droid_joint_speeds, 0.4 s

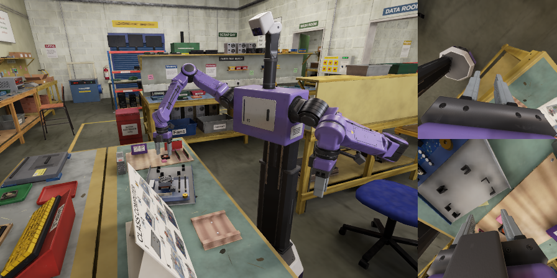R joints 149 51 2 110 -49 -57 5, 445 -394 90, 1 1 -100, 54 -84 0, 60. L joints 144 114 49 132 -43 -142 -2, 329 419 175, 0 0 -100, 99 17 0, 33. Torso joints 807. Base. Camera 1037 676 599, -62 -71 -34, -75 66 -2

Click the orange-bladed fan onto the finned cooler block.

[0.79, 0.20, -0.99, -0.01, -0.03, 0.04, -1.79, 0.36, 0.01, 0.00, -0.02, -0.01, -0.02, 0.01, -0.01, 0.65, 0.002, 0.000, 0.000, 0.000]
